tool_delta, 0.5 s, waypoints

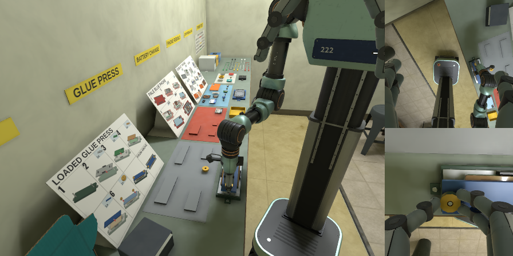R 105 602 581, 0 100 0, 17 0 99, 21, tips 0 -20 146, 12 18 146, -12 19 146. L 161 73 294, 0 100 0, -78 0 63, 126, tips 0 75 145, 12 -74 147, -12 -74 147. Base. Camera 663, -3 51 86, 100 5 0

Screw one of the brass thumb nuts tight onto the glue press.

R500501499500500535509t500495500i500505500m500504500 L500500500 B500500500
